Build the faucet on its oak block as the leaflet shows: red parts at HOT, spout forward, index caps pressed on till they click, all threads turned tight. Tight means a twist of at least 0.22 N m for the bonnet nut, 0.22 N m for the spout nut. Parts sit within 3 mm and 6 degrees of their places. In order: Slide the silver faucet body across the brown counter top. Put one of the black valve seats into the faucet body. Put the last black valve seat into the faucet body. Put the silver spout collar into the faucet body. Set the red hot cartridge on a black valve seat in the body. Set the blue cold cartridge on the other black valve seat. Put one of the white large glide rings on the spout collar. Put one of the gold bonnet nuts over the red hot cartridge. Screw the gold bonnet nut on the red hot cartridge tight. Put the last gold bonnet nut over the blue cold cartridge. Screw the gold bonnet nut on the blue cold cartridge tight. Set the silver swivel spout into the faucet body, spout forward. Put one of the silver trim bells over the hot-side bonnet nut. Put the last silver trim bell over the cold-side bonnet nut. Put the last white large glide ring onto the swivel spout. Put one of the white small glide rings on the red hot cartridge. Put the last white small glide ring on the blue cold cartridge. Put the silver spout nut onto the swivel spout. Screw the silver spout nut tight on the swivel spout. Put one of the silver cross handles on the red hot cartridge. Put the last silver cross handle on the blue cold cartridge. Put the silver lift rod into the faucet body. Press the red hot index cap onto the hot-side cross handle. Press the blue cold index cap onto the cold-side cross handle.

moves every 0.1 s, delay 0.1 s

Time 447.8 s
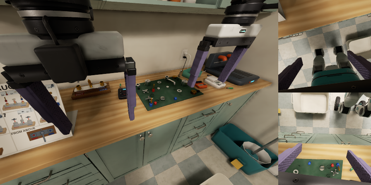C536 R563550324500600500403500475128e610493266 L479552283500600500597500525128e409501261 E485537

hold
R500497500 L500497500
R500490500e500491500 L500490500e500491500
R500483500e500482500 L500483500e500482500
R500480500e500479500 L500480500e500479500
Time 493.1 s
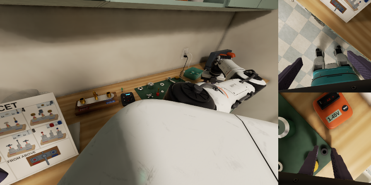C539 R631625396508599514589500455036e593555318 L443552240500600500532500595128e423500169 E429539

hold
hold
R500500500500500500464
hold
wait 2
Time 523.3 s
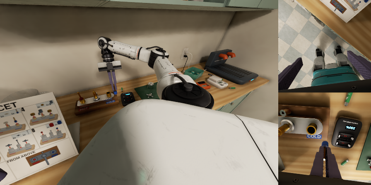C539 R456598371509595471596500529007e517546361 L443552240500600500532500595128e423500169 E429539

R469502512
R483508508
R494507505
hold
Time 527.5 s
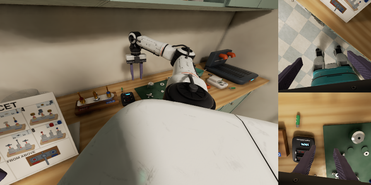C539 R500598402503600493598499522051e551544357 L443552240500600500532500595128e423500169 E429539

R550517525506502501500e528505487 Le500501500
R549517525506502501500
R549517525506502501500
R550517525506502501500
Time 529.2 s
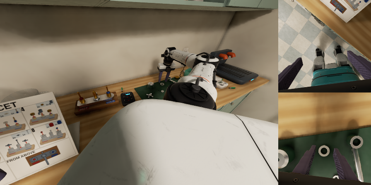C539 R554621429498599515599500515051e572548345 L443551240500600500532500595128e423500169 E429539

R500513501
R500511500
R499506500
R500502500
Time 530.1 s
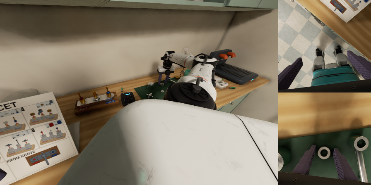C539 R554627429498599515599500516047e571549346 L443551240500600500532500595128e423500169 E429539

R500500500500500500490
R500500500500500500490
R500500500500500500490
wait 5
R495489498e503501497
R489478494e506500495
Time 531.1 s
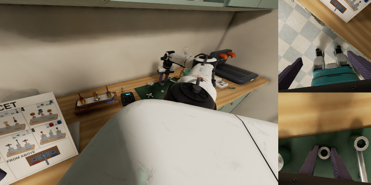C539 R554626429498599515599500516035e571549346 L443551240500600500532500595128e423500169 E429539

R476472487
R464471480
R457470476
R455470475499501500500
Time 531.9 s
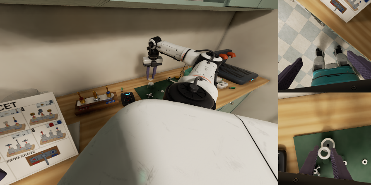C539 R518600410498599516599500515035e571546346 L443551240500600500532500595128e423500169 E429539

R447484474e478498515
R446487475e474498516
R446489475
R446491475500501500500
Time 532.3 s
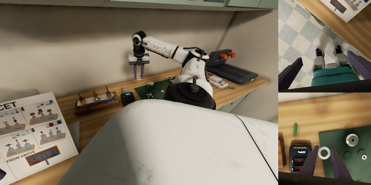C539 R497595400498599516599499515035e563545351 L443551240500600500532500595128e423500169 E429539

R445493475
R445494475
R445495476499500501500
R445495476
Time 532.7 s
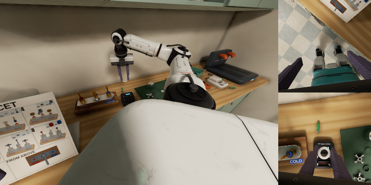C539 R473592389499599516599499514035e546544358 L443551240500600500532500595128e423500169 E429539

R445495476
R445496476e451492502
R445496476e451491499
R446496476e449496496
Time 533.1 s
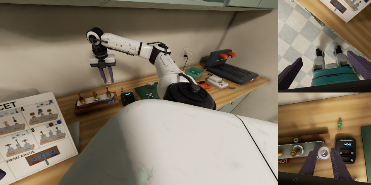C539 R448589378498599515599500513035e525541361 L443551240500600500532500595128e423500169 E429539

R451504478e453498493
R458513482e462499492
R474517489e479505495
R489518495
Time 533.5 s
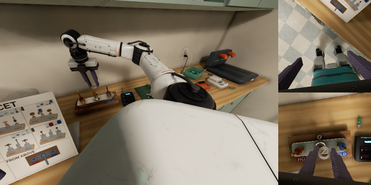C539 R428594369499599515599499513035e503541358 L443551240500600500532500595128e423500169 E429539

R497511499500501501500
R499504500
hold
hold
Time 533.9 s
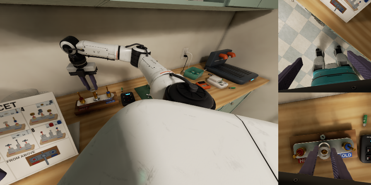C539 R427597369498599515599500513035e502542358 L443551240500600500532500595128e423500169 E429539

R501506500
R501512500
R500514500
R500511501
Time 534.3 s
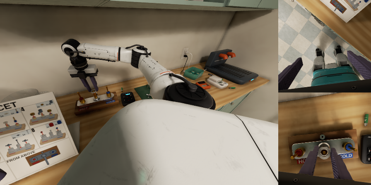C539 R427601369498599515599500513035e503544358 L443551240500600500532500595128e423500169 E429539

R500507500
R500502500
hold
hold
R500500500
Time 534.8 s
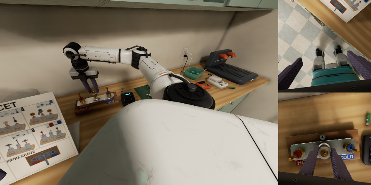C539 R427602369498599515599500513035e503544358 L443551240500600500532500595128e423500169 E429539

R500501500
R500508500
R500515500
R500518500
R500518500
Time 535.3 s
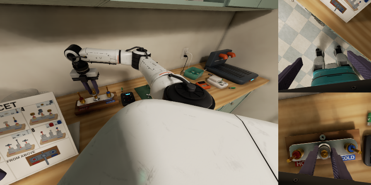C539 R427607369498599515599500513035e503546358 L443551240500600500532500595128e423500169 E429539

R500514500
R500509500
R500504500
hold
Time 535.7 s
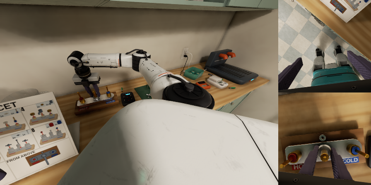C539 R427612369498599515599500513035e503548358 L443551240500600500532500595128e423500169 E429539

R500500500
hold
R500500500500500500511
hold
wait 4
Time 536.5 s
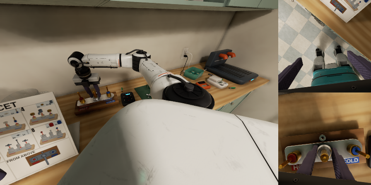C539 R427612369498599515599500513046e503548358 L443551240500600500532500595128e423500169 E429539

R500498500
R500488500
R500475500
R500465500
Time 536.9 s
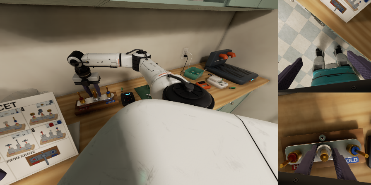C539 R427610369498599515599500513046e503547358 L443551240500600500532500595128e423500169 E429539

R503462500
R517465503
R533472507499499499509
R548483511
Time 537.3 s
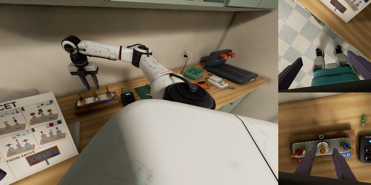C539 R430595369498599515599500513046e505542359 L443551240500600500532500595128e423500169 E429539

R556493512499500500500
R560499513498500500500
R560501513498500499500
R560501513498500499500
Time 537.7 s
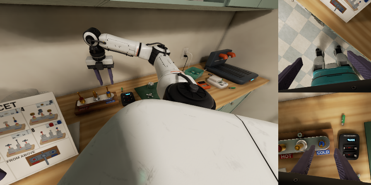C539 R456590375497599514599501514055e533543361 L443551240500600500532500595128e423500169 E429539

R560501512498500499500
R560501512498500499500
R560502511498500499500e548505483
R560502511498500499500e546507480
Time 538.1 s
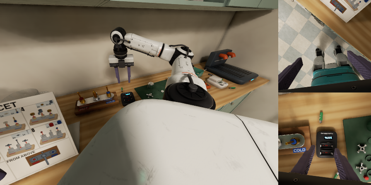C539 R480590380498599512599501514055e552544356 L443551240500600500532500595128e423500169 E429539

R560503510e542507476 Le500500500
R560504509498500499500e542501473
R561505508e540488469 Le499499499
R561505507499500499500
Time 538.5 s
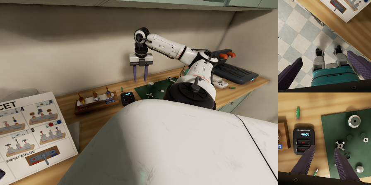C539 R509592385498600509599501514055e576544342 L443551240500600500532500595128e423500169 E429539

R560505507499499499500
R560507506
R560508505498500499500e522504472
R561509504
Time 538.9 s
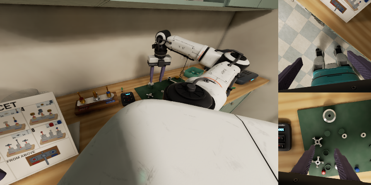C539 R533594387498600508599500515055e586543331 L443551240500600500532500595128e423500169 E429539

R560510503499500499500
R560510502499500499500e514503476
R560511501499500499500e511504480
R560512500498500499500e508503483
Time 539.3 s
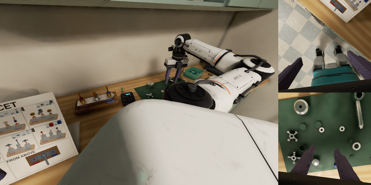C539 R560598389499600505599500515055e594544319 L443551240500600500532500595128e423500169 E429539

R560512500e506501487
R560512500499500499500e504501491
R560512501499500499500e502501495
R559513501e500504501
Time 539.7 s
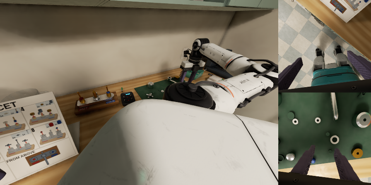C539 R587604389499600502599500515055e597545313 L443551240500600500532500595128e423500169 E429539

R557514500499499499500
R551519500
R540524501
R524524501500500499500
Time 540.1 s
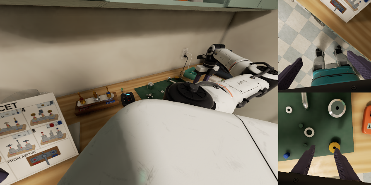C539 R614613388499600500599501516055e595549316 L443552240500600500532500595128e423500169 E429539

R511520502
R503512502
hold
hold
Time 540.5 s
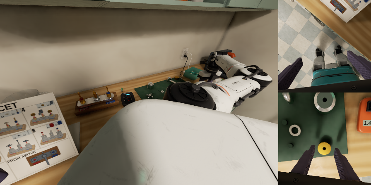C539 R618620389499600500599501516055e594551317 L443552240500600500532500595128e423500169 E429539

hold
R500508500500501499500
R499515500
R499516500
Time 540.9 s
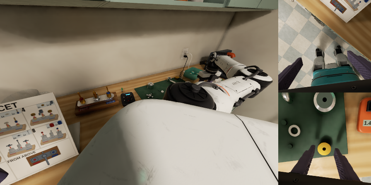C539 R618621389500600500599499515055e595551317 L443552240500600500532500595128e423500169 E429539

R500513500
R500507500
R499502500
hold
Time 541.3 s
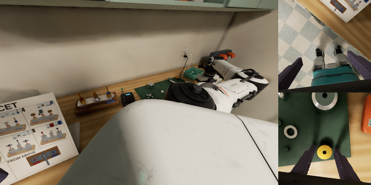C539 R618627389501600500599499515055e594554317 L443552240500600500532500595128e423500169 E429539

R500500500500500500460
R501500500500500500460
R500500500500500500460
hold
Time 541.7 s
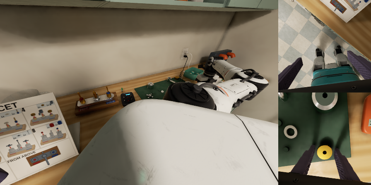C539 R618627389501600500599499515054e594554317 L443552240500600500532500595128e423500169 E429539

R500500500500500500460
R500500500500500500490
R500500500500500500490
R500500500500500500490
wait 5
R494490500500497500500e502499498
R485481499500492500500
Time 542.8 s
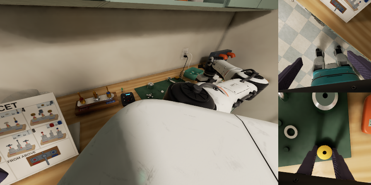C539 R618626389500600500599499516040e594554317 L443552240500600500532500595128e423500169 E429539

R469480498500483500500
R453483497499475500500
R445486497499470500500e503496494
R442486497499468501500e501497498
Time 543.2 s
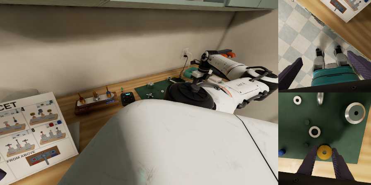C539 R602617388502600501590498544040e596550313 L443551240500600500532500595128e423500169 E429539

R441486497499468502500e499498503
R440486496499468501500
R440485497500468501500
R440485497499468501500e493496516
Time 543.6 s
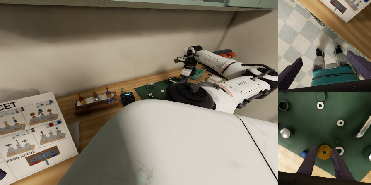C539 R573610386501600501554498584040e596547314 L443551240500600500532500595128e423500169 E429539

R440486496499468501500e490498521
R441487497499468501500e489496522
R441487496499468501500e486497525
R441487495500469501500e484498526
